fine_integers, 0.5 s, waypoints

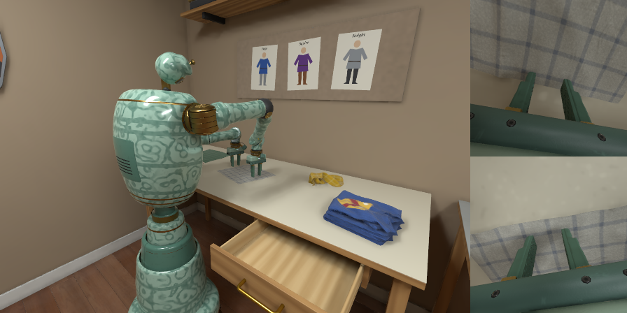R 528 -158 830, -1 -1 -100, -95 30 0, 38. L 594 61 829, -1 -1 -100, -95 30 1, 38. Base. Camera -503 -886 1320, 72 63 -29, 65 -76 -1
52842,-15798,82956,18468,-25278,51,3779,59400,6117,82892,18505,-25231,10,3768,0,0,0

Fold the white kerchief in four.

52910,-15763,81567,18499,-25302,85,3779,59398,6028,81374,18505,-25249,73,3768,20,11,0
